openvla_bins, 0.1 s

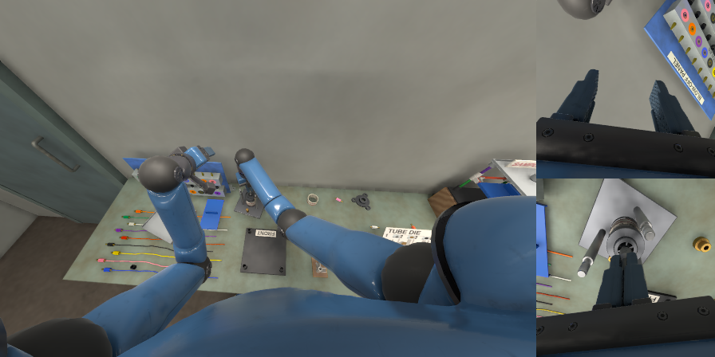R -92 50 886, 0 59 81, 93 -30 22, 6. L -214 -65 578, 1 -26 97, -81 57 16, 64. Base. Camera 902, 0 -59 -81

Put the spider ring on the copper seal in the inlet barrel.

128 129 130 128 128 128 0 128 128 128 128 128 128 173 128 128 128
